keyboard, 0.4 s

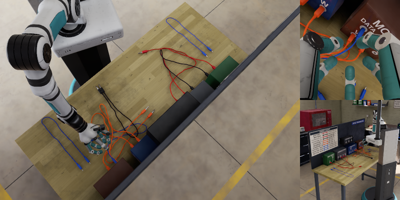R -185 1194 145, 56 69 -46, -77 22 -60, 45, tips 0 -30 147, 29 -10 147, 18 25 147, -18 25 147, -29 -10 147. Base. Camera 1351, 4 95 31, 100 -4 0

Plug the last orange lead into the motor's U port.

> d24 f3 w45 q15 index 1 0 0
